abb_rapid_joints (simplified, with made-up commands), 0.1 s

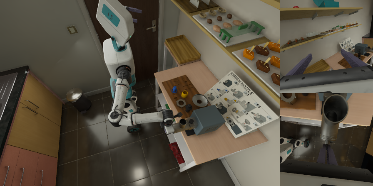R joints 91 113 -89 103 -90 89 -10, 251 -604 109, 4 0 -100, 1 -100 0, 8. L joints 43 73 51 139 -66 92 32, 279 268 523, 87 -47 -17, -48 -87 -6, 128. Torso joints 397. Base. Camera 81 -898 1075, 5 57 -82, 97 -22 -10
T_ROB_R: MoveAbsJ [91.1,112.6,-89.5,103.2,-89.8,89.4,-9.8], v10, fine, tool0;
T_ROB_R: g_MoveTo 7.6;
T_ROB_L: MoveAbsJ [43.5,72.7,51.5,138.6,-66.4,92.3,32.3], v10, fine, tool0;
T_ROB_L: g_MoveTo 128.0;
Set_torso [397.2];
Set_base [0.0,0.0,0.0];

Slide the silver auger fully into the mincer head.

T_ROB_R: MoveAbsJ [90.9,111.6,-89.6,102.5,-89.7,88.8,-9.5], v50, fine, tool0;
T_ROB_R: g_MoveTo 0.4;
T_ROB_L: MoveAbsJ [43.5,72.6,51.5,138.6,-66.4,92.4,32.3], v10, fine, tool0;
Set_base [-0.1,0.0,0.0];
